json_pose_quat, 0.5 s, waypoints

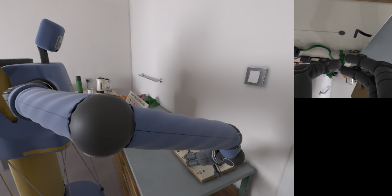R 838 -310 41, -19 74 -64, -97 -25 0, 1, tips 0 -15 159, 15 12 160, -15 5 159. Base. Camera 519 -889 566, 13 95 -29, 99 -14 -1
{"arm": {"position": [0.838, -0.310, 0.041], "rotation": [0.260, -0.716, 0.554, 0.335], "gripper": 0.001, "thumb": [0.000, -0.015, 0.159], "index": [0.015, 0.012, 0.160], "middle": [-0.015, 0.005, 0.159]}, "base": [0.000, 0.000, 0.000]}

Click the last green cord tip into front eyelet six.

{"arm": {"position": [0.843, -0.321, 0.042], "gripper": 0.000, "thumb": [0.000, -0.012, 0.158], "index": [0.015, 0.009, 0.159], "middle": [-0.015, 0.004, 0.159]}}
